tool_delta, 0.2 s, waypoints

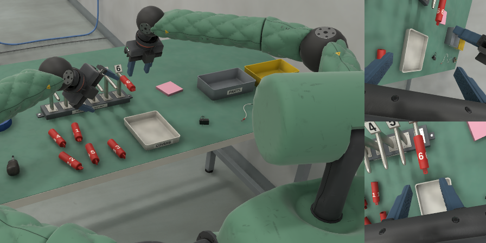R -84 717 1392, -17 94 30, 86 0 51, 49. L -177 711 1220, 47 60 65, 55 -77 31, 110. Camera 911, 5 54 84, 100 -8 0

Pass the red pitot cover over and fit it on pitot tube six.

done
